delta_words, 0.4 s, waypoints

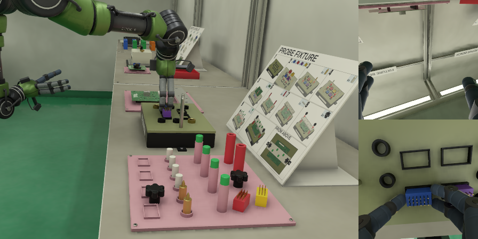R -28 259 1038, 2 100 -1, 16 -1 -99, 35, tips 0 -26 145, 12 26 147, -12 26 146. L -413 246 1277, 86 -31 41, -47 -13 87, 126, tips 0 75 145, 12 -74 147, -12 -74 147. Base. Camera 325, 2 28 96, 100 -6 0

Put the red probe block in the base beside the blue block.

R up 14 near 1 tipaway 0 open 5t500499500i500502500m500502500 L right 0t500500500i500500500m500500500 B500500500
